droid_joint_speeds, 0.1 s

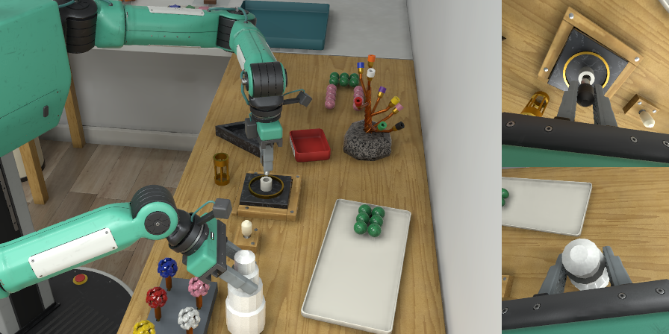R joints 69 24 -66 84 -124 59 18, 778 -30 136, 56 43 -71, 61 -79 0, 48. L joints 72 54 -70 103 -100 97 93, 587 309 103, 1 0 -100, 73 -68 1, 20. Torso joints 629. Camera 1240 -658 924, -48 66 -58, 82 58 -1

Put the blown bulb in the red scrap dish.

[0.00, 0.00, 0.00, 0.00, 0.00, 0.00, 0.00, 0.66, 0.12, 0.33, 0.13, 0.17, 0.00, 0.00, -0.51, 0.90, 0.000]
